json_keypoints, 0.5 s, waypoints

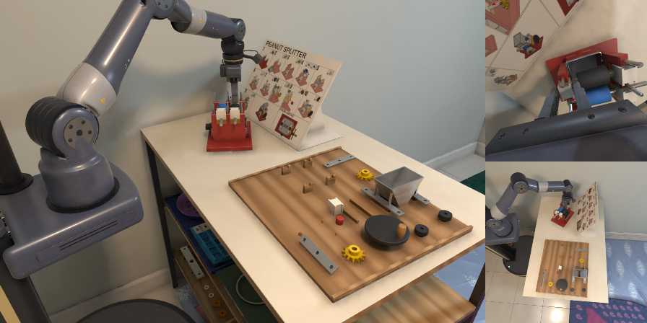R 645 145 975, 0 0 -100, -64 -77 0, 30. Base. Camera -95 -792 1423, 54 67 -51, 76 -65 -3
{"arm": {"points": [644.9, 144.8, 1095.1, 660.7, 164.0, 975.1, 628.9, 125.6, 975.1]}, "base": [0.0, 0.0, 0.000]}

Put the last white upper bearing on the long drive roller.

{"arm": {"points": [643.6, 144.5, 1128.1, 659.8, 164.0, 1008.2, 628.4, 125.3, 1008.0]}}
